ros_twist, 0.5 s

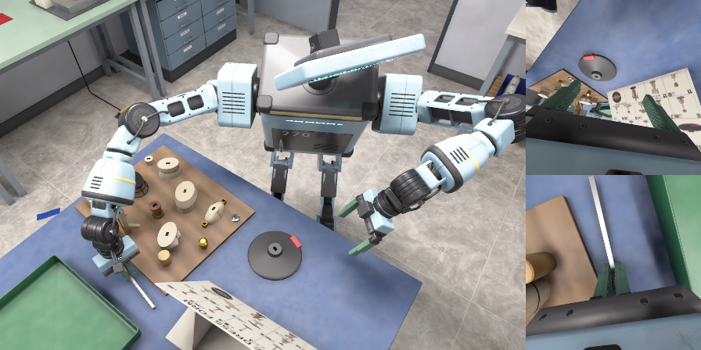R 593 -509 16, 13 16 -98, 76 -65 0, 8. L 489 110 201, 13 -55 -82, 98 21 1, 110. Base. Camera 1066 -51 1092, -64 -8 -76, -11 99 0

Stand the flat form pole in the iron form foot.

right_twist: {linear: {x: 0.000, y: 0.000, z: 0.070}, angular: {x: 0.00, y: 0.00, z: 0.00}}
right_gripper: {position: 0.000}
left_twist: {linear: {x: 0.000, y: 0.000, z: 0.000}, angular: {x: 0.00, y: 0.00, z: 0.00}}
left_gripper: {position: 0.110}
cmd_vel: {linear: {x: 0.000, y: 0.000}, angular: {z: 0.000}}
